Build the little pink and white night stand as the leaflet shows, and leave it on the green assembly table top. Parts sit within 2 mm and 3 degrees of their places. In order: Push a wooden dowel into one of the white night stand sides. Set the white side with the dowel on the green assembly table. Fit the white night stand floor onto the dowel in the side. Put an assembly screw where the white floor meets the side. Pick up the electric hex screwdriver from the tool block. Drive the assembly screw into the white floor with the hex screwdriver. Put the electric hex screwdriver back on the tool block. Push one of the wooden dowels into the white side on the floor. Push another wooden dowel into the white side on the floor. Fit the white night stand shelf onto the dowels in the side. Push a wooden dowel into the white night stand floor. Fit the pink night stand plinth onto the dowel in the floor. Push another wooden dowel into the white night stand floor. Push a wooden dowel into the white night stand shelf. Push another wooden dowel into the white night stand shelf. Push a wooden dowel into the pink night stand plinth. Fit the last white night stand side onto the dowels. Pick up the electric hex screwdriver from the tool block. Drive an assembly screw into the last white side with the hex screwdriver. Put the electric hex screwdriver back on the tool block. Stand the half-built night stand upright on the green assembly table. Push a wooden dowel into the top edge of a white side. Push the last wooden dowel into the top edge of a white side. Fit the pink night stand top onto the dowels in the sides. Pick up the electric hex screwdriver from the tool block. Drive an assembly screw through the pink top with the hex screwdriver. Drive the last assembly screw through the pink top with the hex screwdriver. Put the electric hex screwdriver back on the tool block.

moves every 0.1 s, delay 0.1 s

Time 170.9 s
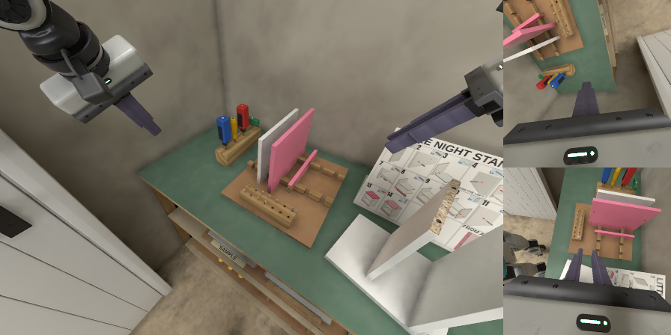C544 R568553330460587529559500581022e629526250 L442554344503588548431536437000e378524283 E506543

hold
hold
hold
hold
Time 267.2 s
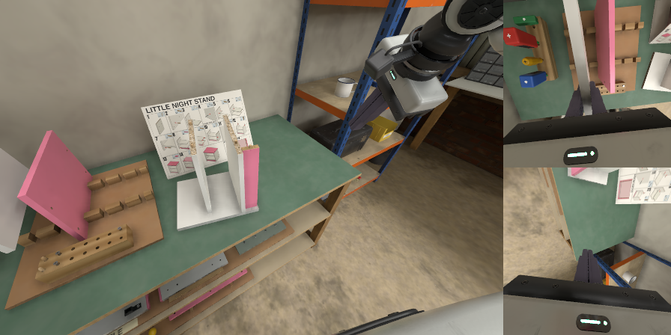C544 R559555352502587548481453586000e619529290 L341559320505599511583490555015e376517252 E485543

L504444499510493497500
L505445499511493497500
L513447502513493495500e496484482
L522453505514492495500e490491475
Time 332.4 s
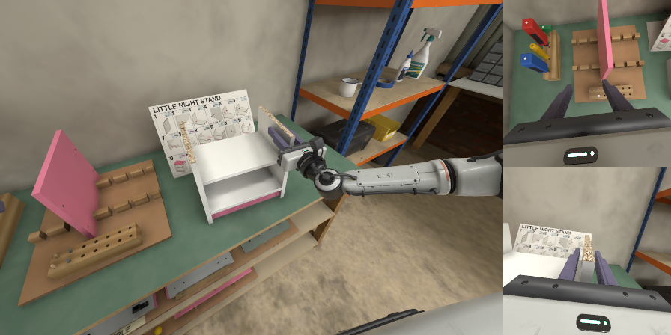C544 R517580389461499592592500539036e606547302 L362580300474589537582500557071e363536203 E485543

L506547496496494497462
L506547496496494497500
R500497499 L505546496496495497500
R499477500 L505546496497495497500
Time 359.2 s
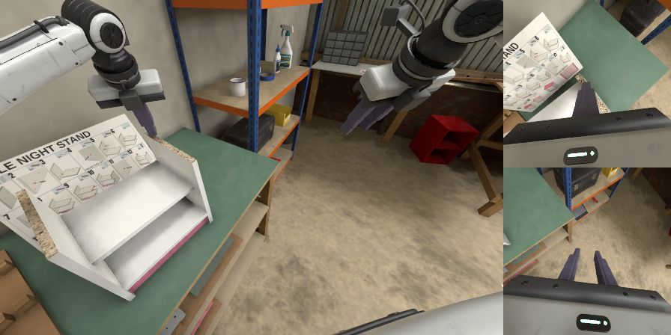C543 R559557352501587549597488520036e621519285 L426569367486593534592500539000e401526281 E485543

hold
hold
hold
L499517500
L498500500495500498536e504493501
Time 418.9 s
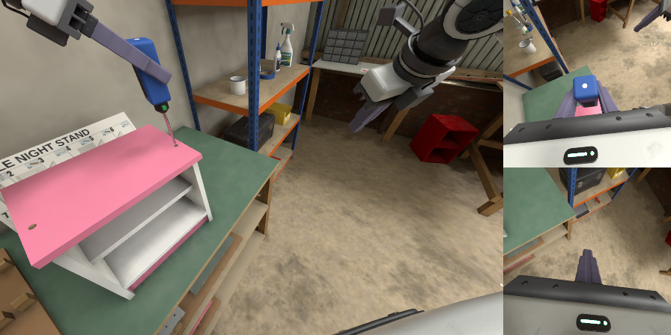C544 R560556352501588548595483528000e621518284 L453522352553572545564500423042e388513266 E485543

hold
hold
hold
B500500501
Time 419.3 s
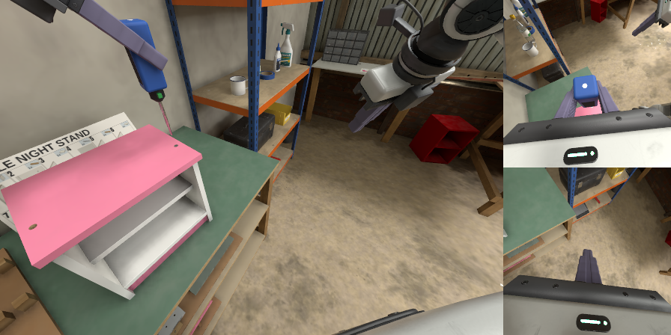C544 R560556352501588548595483528000e621518284 L453520352553572545564500424042e388512266 E485543

B500500506
B500500516
B500500528
R498500500 L498499499 B500500539
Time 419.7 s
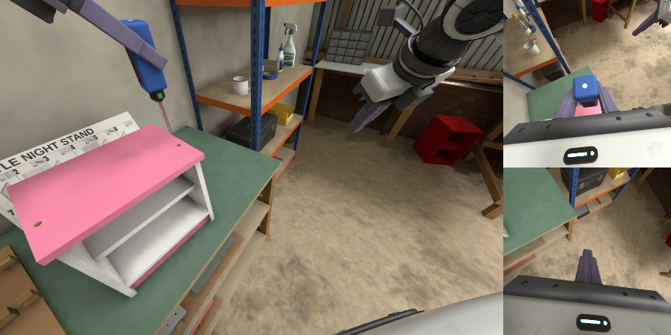C544 R560557352501588548595483528000e620518285 L453521352553572545564500424042e387512264 E485543

B500500549
B500500558
B500500565
R499499500 L499499499 B500500570
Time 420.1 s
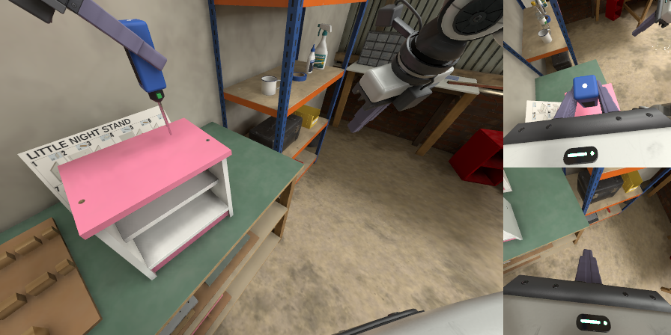C544 R559557352501588548595483528000e619518287 L452521352553572545565500424042e387512262 E485543

B500500574
B500500577
B500500577
B500500575
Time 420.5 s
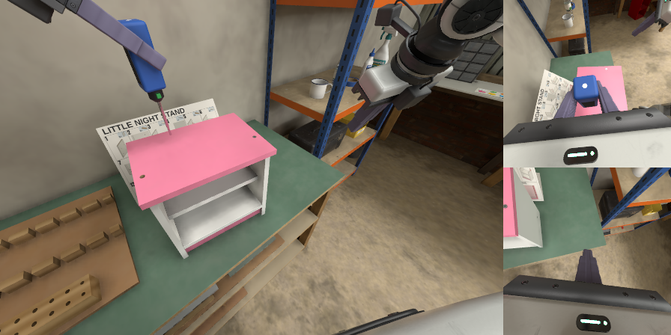C544 R559556352502588548595483528000e619518288 L452521352553572545565500424042e386512262 E485543

B500500572
B500500568
B500500561
B500500553
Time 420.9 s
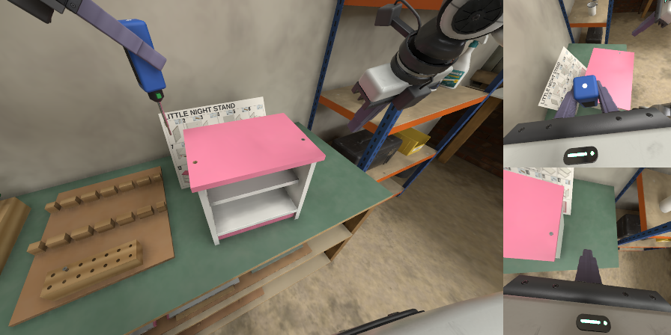C544 R559556352502588548595483528000e619518287 L452521352553572545564500424042e387512263 E485543

R501500499 B500500543
L501499500 B500500533
R502500500 L502499500 B500500522
B500500511
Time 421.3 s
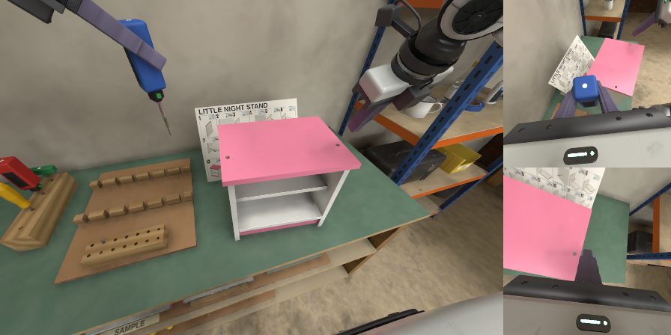C544 R559556352502588548595483528000e621518285 L452520352553572545564500424042e388512265 E485543

R502500499 L502499500
R501500499
hold
hold
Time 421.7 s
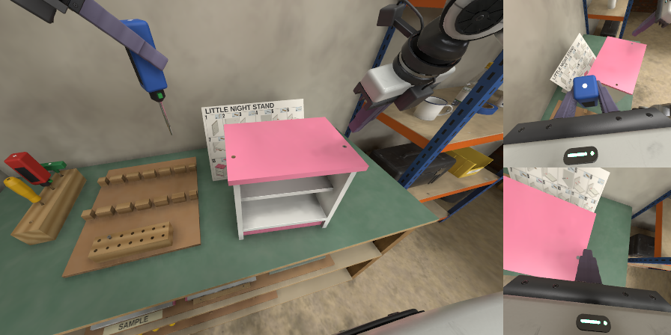C544 R560557352501588548595483528000e621518284 L453520352553572545564500424042e388512266 E485543

L485515491500502500500
L470531482500503500500
L463538478500503499500
L464537477499504500500
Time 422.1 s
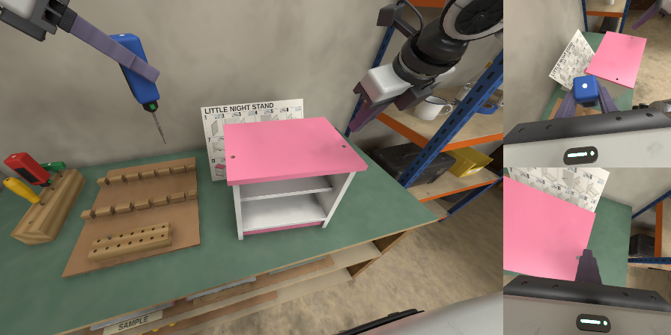C544 R560556352501588548595483528000e621518284 L443531346554572544562501422042e379521258 E485543

L466537478499504501500e477522470
L465537479499504501500e480518469
L464538478499504500500
L465537479499504500500
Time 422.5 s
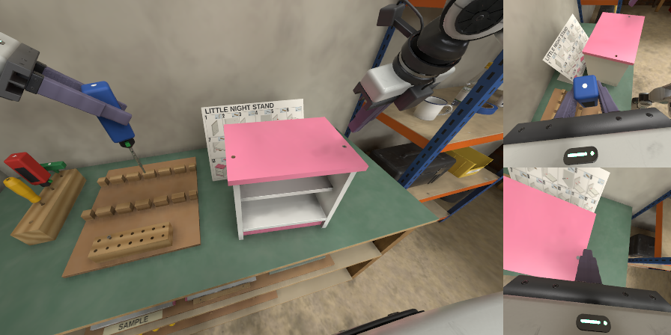C544 R560556352501588548595483528000e621518284 L427548337557572540557500418042e370530244 E485543

L466536479500504500500
L465536479500503500500
L464537478499503501500
L465537478499504501500
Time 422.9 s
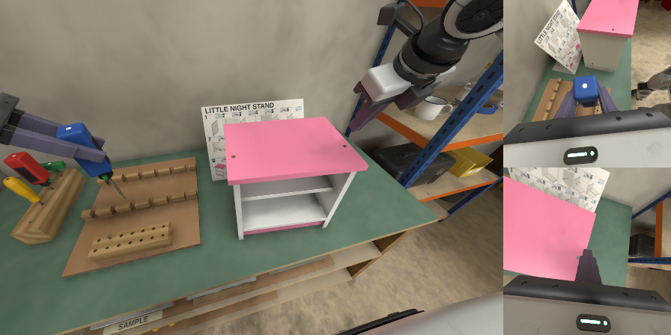C544 R560556352501588548595483528000e621518284 L412564328559572537553500415042e365537231 E485543

L466537479500504500500
L468536481500503500500e497506480
L478531487e498502487
L489525493499501501500
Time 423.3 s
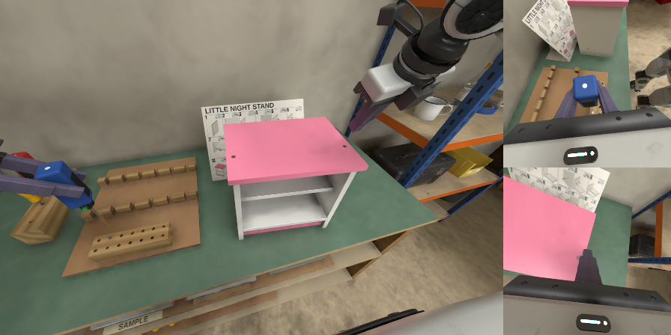C544 R560557352501588548595483528000e622519284 L399581320561572534549500413042e364541223 E485543

L497514498
L499505500
hold
hold
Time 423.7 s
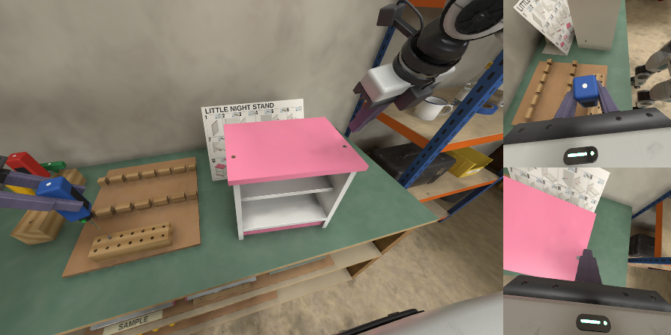C544 R560556352501588548595483528000e621518284 L398585319560573533549499413042e364541222 E485543

hold
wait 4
L501501500
L501504500501500500500
L500505499
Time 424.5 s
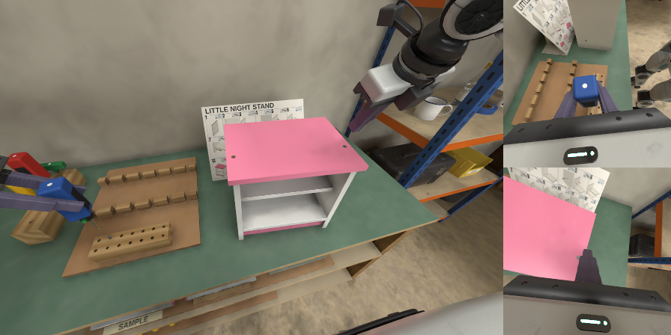C544 R560556352501588548595483528000e621518284 L398585319560573533548500413042e364541222 E485543

L499504499
L500504500
L500505500
L500506500
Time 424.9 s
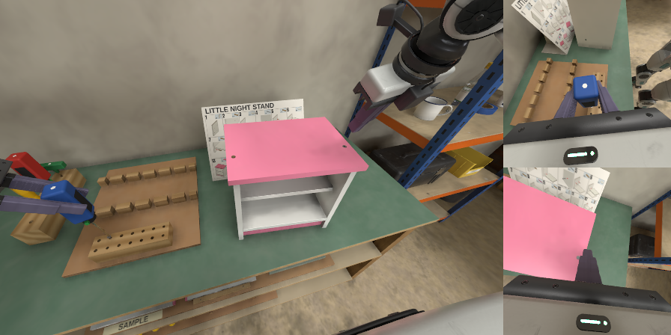C544 R560556352501588548595483528000e621518284 L398587320560572534548500413042e363542222 E485543

L499508499
hold
hold
L499506499
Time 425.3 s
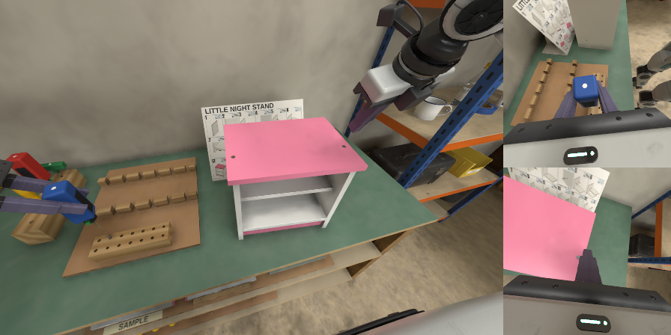C544 R559557352501588548595483528000e621519284 L398587320561572534549500413042e363542222 E485543

L499503499
hold
hold
hold
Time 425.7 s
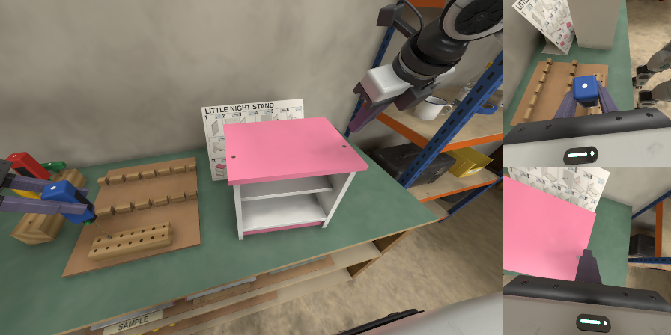C544 R560556352501588548595483528000e621518284 L398587320560572534549500413042e363542222 E485543

hold
hold
hold
L499493499
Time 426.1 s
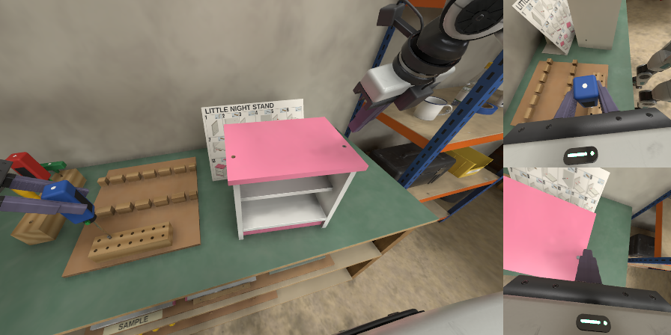C544 R560556352501588548595483528000e621518284 L398587319560572534549500413042e363542222 E485543

L500485499
hold
L501498500
hold
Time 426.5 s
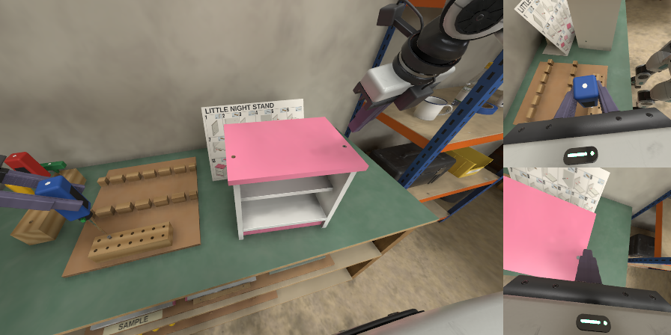C544 R560556352501588548595483528000e621518284 L398584319560573534549500413042e363541222 E485543

hold
L500500499
hold
hold
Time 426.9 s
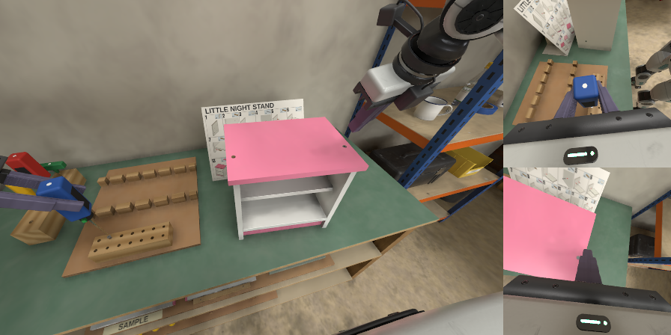C544 R560556352501588548595483528000e621518284 L398584319560572534549500413042e363541222 E485543

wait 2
L499501500
L499504500499500500500
L499505500
L499503500
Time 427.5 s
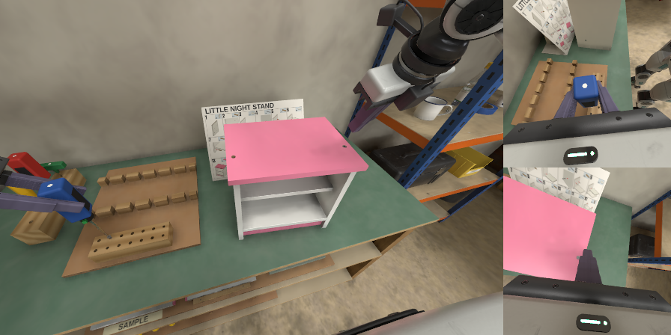C544 R560556352501588548595483528000e621518284 L398586319560573533549499413042e364542222 E485543

hold
hold
L501500500
L502502500501500500500
L501504499
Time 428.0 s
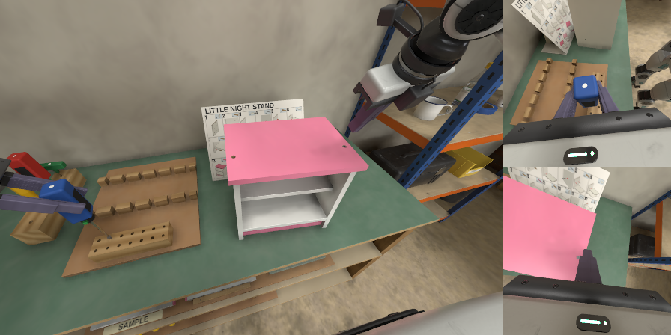C544 R560556352501588548595483528000e621518284 L398587319560572533548500413042e364542222 E485543

L500504499
L499506499
L499509500499500500500
hold
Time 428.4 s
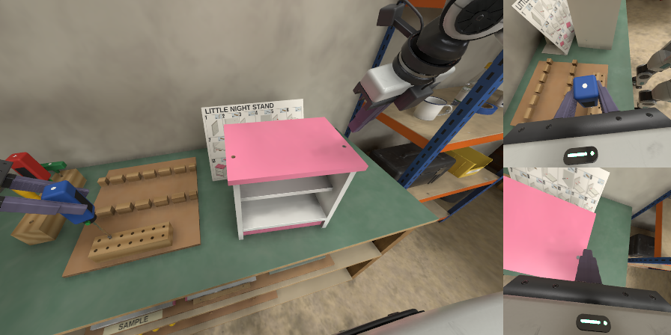C544 R559556352501588548595483528000e621519284 L398587320561572534549500413042e363542222 E485543

hold
L499506499
L499504499
hold
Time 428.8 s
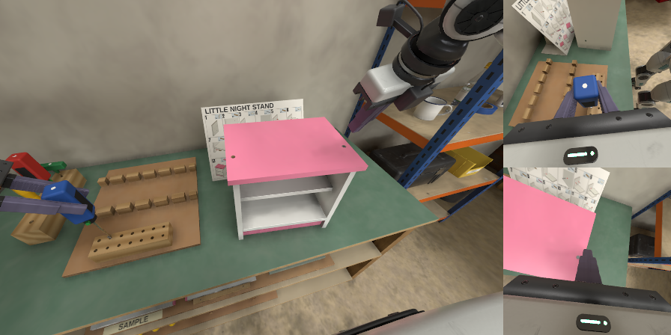C544 R560557352501588548595483528000e621519284 L398587319561572533549499413042e363542222 E485543

hold
hold
hold
hold
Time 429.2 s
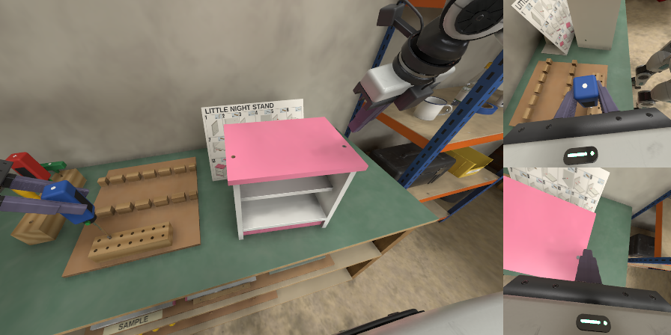C544 R560556352501588548595483528000e621518284 L398587319561572534549500413042e363542222 E485543

hold
L499494499
L499486499
L500487501
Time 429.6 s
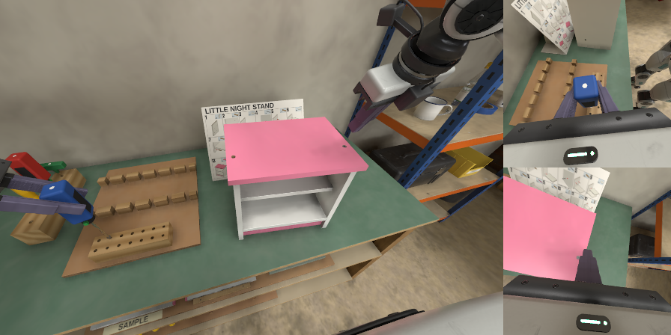C544 R560556352501588548595483528000e621518284 L398585319560572533549500413042e364542222 E485543

L501496500
L500501500
L500501500
L500500500
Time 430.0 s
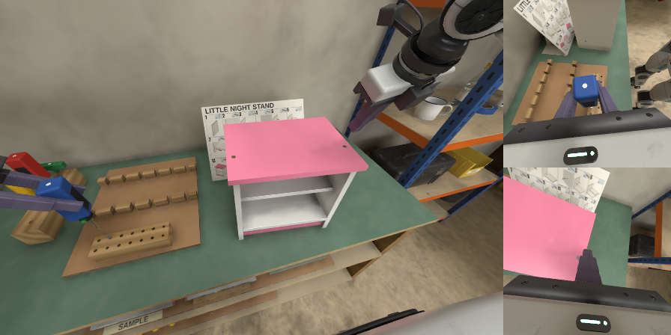C544 R560556352501588548595483528000e621518284 L398584319560572533549500413042e364542222 E485543

hold
hold
L499502500
L499504500
L499504500
